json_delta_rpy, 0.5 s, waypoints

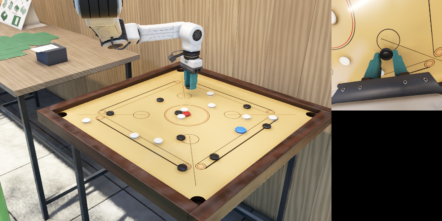R 853 160 49, 1 0 -100, 19 98 0, 30. Base. Camera -151 -767 626, 60 65 -46, 73 -68 0

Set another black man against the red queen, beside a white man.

{"arm": {"position": {"x": -72.2, "y": -88.0, "z": -6.1}, "rotation": {"roll": -0.1, "pitch": 0.4, "yaw": -10.8}, "grip": 0.28}}
